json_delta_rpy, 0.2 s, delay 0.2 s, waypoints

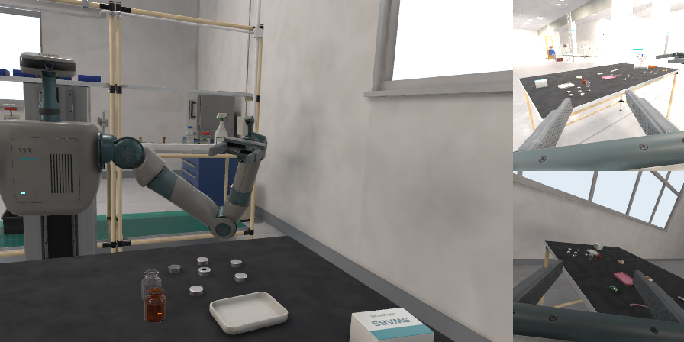R 681 -158 1011, 51 86 -7, 86 -50 11, 128. L 426 513 1000, 83 -55 -7, -54 -84 12, 98. Camera 1439 251 1114, -94 32 -15, 31 95 5

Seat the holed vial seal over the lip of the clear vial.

{"right": {"position": {"x": 0.5, "y": -0.5, "z": -0.1}, "rotation": {"roll": 0.0, "pitch": -0.1, "yaw": 0.0}}, "left": {"position": {"x": 83.3, "y": -25.6, "z": -7.9}, "rotation": {"roll": 0.0, "pitch": -0.1, "yaw": 0.0}, "grip": 0.25}}
